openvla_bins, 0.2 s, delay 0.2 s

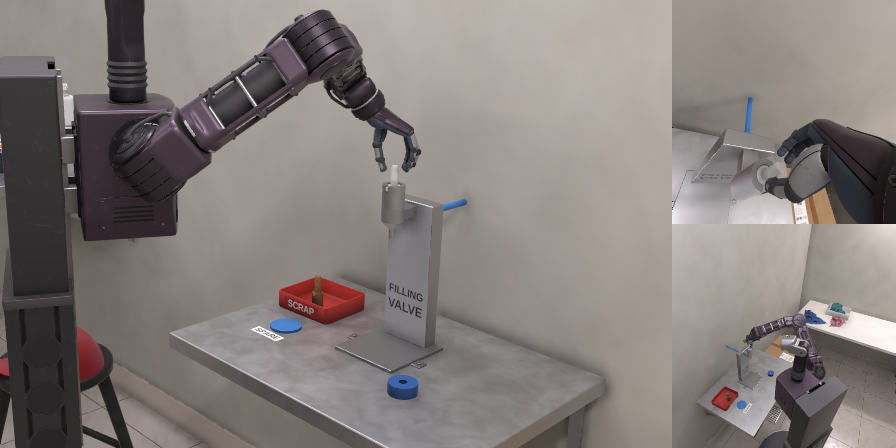R 109 -111 1699, 1 96 29, 98 -7 20, 29, tips 13 19 105, 18 62 106, 3 60 106, -11 55 102, -24 59 92. Base. Camera 775, 3 -96 -29

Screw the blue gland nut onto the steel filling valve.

133 139 93 128 113 128 227 128 129 128 128 128 128 128 129 128 128 133 126 129 128 128 128 128 128
